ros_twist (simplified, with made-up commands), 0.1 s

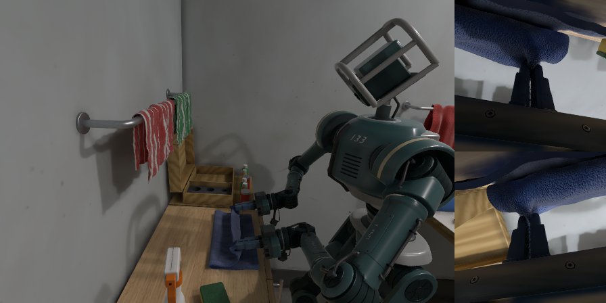R 438 -157 58, 98 -1 -20, 1 100 1, 3. L 446 80 59, 98 -2 -18, 2 100 0, 4. Base. Camera 513 781 585, -2 -95 -30, -100 1 3

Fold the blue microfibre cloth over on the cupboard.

right_twist: {linear: {x: -0.036, y: 0.001, z: -0.042}, angular: {x: -0.02, y: -0.16, z: 0.00}}
right_gripper: {position: 0.000}
left_twist: {linear: {x: -0.044, y: 0.000, z: -0.042}, angular: {x: 0.00, y: -0.14, z: 0.00}}
left_gripper: {position: 0.006}
cmd_vel: {linear: {x: 0.000, y: 0.000}, angular: {z: 0.00}}
